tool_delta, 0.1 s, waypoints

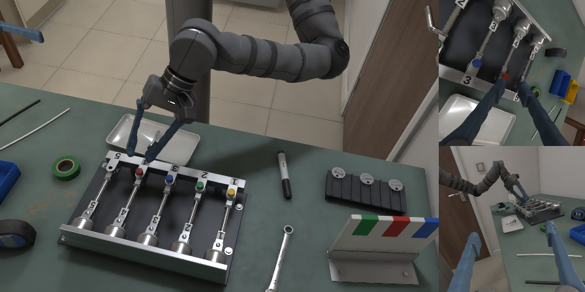R -478 579 774, 87 8 -48, -48 2 -87, 124. L -139 614 492, -46 83 -33, -87 -50 -5, 25. Camera 738, 3 77 64, 100 -4 0

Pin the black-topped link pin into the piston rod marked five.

R500500500 L464494497515483511500
